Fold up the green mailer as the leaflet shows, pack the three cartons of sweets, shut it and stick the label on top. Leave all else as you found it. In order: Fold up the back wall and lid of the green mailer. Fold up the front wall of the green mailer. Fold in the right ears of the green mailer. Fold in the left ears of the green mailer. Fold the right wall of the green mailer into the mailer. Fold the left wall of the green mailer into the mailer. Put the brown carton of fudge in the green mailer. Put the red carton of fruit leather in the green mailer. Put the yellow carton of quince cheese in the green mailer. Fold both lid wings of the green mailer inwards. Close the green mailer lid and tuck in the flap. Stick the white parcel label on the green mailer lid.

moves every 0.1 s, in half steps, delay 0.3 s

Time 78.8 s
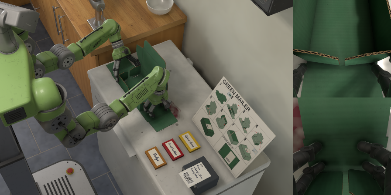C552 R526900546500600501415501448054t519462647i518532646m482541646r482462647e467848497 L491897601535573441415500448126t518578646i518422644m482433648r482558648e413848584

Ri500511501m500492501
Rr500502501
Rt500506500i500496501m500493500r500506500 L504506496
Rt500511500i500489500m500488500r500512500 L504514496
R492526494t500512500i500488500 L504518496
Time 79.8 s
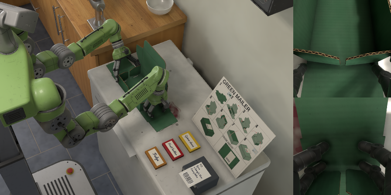C552 R525900545500600501415500448039t519473647i518528647m482531647r482468647e466848497 L491897601535573441415499448126t518579644i518423645m482433647r482560646e414848585

R499470496517550495500t500501500i500499500m500498500r500502500 Lt501490505
R500472497520556495500t500499500
R503474497521556497500r500499500
R502472496521556497500
R500472497520556495500 L497524494503500497500
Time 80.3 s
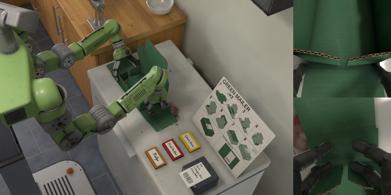C552 R525893544504599510404507473029t519477646i518523646m482524647r482476647e462849492 L491898601535573441415498448126t517577643i518423645m482433647r482561645e414848585

R500474497519556496500
R501474499521556497500 Lt501498502
R500474497520556495500 Lt501493504
R500474497520556495500 Lt502492505r500497501
R499474499520554495500
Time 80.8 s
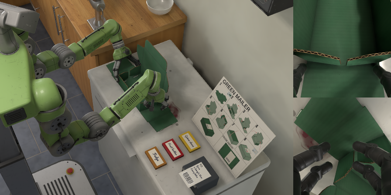C552 R525886544516596523403511523033t519475646i518524646m482524647r482476647e456850487 L491898601535573441415498448126t517578644i518423645m482432647r482560645e414848585

R501474499520552495500 Lt502490505
R504474502519552496500 Lt501488505
R515474508516542496500
R529476514511528498500
R542484519506516500500
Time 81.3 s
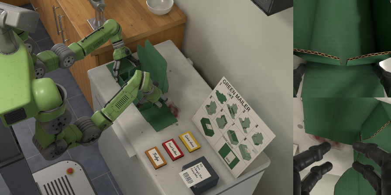C552 R526877543536589528432505573033t519475646i518524646m482524647r482475647e448853482 L491898601535573441415498448126t519580645i518423645m482432647r482560645e414848585

R550492519
R550498519
R544500522
R530504505
R510508472 Lt499495501
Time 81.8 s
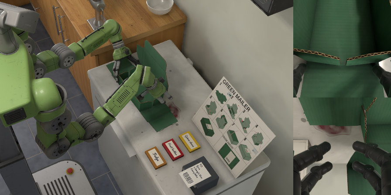C552 R535872547542587526447499585033t519475646i518524646m482525647r482475647e455849488 L491898601535572441415498448126t518579645i518422644m482432647r482560645e414848585

R497520443503496506500 Lt499493502
R492534429505488520500 Lt499491502
R496546430508480536500 Lt500488504
R500554438511472547500 Lt500487505r500498501
R504554445512466554500 Lt501489505
